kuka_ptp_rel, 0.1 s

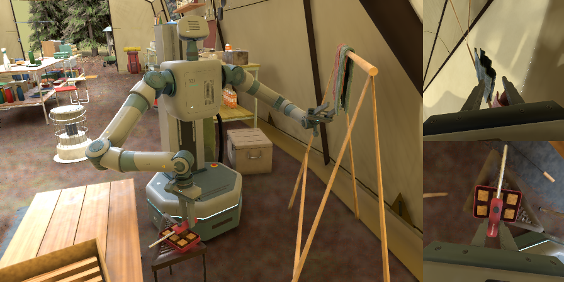R joints 39 52 -52 106 62 -92 -59, 529 -344 398, -1 2 -100, -98 -22 0, 29. L joints -4 61 -11 110 -127 -36 -159, 605 416 749, 76 -36 54, 55 80 -23, 51. Torso joints 350. Camera 1395 -799 1084, -78 52 -34, 57 82 -4

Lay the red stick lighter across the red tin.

R: PTP_REL {A1 -0.21, A2 -0.11, A3 -0.10, A4 -0.28, A5 -0.24, A6 0.33, A7 -0.14}
R: GRIP(19.3)
